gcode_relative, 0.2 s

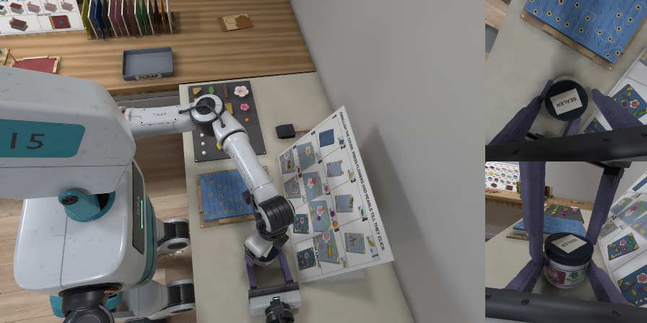R 443 -103 17, 2 95 -31, 100 -2 0, 79. L 442 -101 59, 0 0 -100, 80 60 0, 106. Base. Camera 319 -290 898, 12 48 -87, 98 -18 3

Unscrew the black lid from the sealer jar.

T1 G91 G1 X0.0 Y0.0 Z0.0 A0.0 B0.0 C0.0 S68.6
T2 G91 G1 X0.0 Y0.1 Z0.3 A0.0 B0.0 C0.0 S70.4
